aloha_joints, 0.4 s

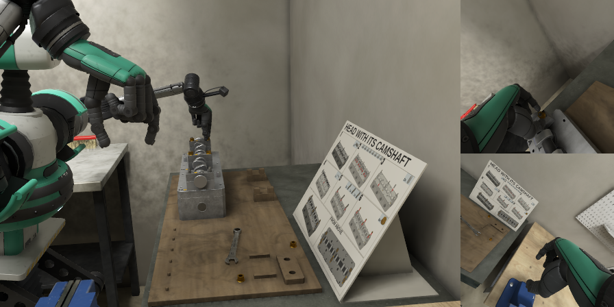R joints 110 88 -45 121 -81 107 -147, 348 -347 1215, 0 0 -100, 100 1 0, 30, tips 15 16 125, 15 78 126, 6 44 74, -10 40 66, -22 39 59. L joints 87 87 -68 102 51 -100 86, 456 564 1011, 2 4 -100, -20 -98 -4, 8, tips 15 -30 124, 15 -63 125, 6 -44 74, -10 -40 66, -21 -39 59. Torso joints 222. Base. Camera 461 -945 1341, 5 97 -26, 100 -6 -5
[1.513, 1.517, -1.180, 1.779, 0.896, -1.738, 1.507, 0.08, 0.015, -0.030, 0.124, 0.015, -0.063, 0.125, 0.006, -0.044, 0.074, -0.010, -0.040, 0.066, -0.021, -0.039, 0.059, 1.912, 1.528, -0.788, 2.104, -1.415, 1.860, -2.558, 0.32, 0.015, 0.016, 0.125, 0.015, 0.078, 0.126, 0.006, 0.044, 0.074, -0.010, 0.040, 0.066, -0.022, 0.039, 0.059, 0.222, 0.000, 0.000, 0.000]

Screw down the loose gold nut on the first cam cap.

[1.512, 1.428, -1.169, 1.706, 0.854, -1.890, 1.635, 0.09, 0.015, -0.030, 0.124, 0.015, -0.064, 0.126, 0.006, -0.044, 0.073, -0.010, -0.040, 0.066, -0.021, -0.039, 0.059, 1.912, 1.528, -0.789, 2.103, -1.415, 1.860, -2.559, 0.32, 0.015, 0.016, 0.125, 0.015, 0.078, 0.126, 0.006, 0.044, 0.074, -0.010, 0.040, 0.066, -0.021, 0.039, 0.060, 0.222, 0.000, 0.000, 0.000]
